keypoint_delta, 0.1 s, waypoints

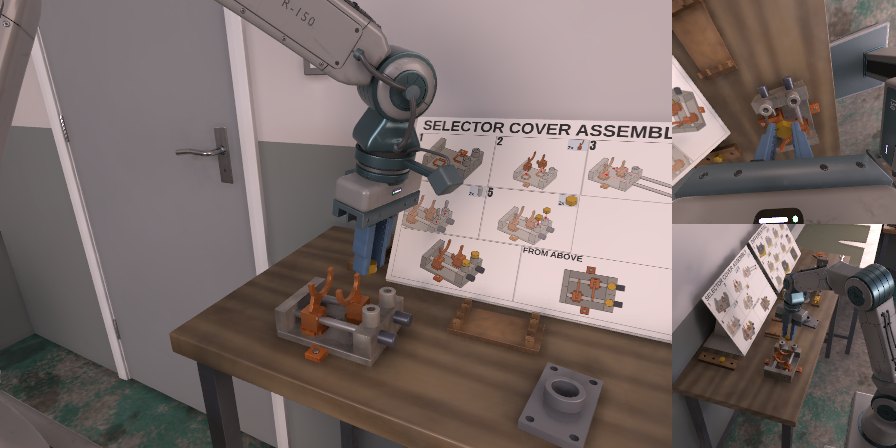R 32 248 520, -13 98 12, -69 0 -73, 21. Base. Camera 373, -2 35 94, 100 5 0

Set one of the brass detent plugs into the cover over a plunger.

R503515476478500485510500511 B500500500
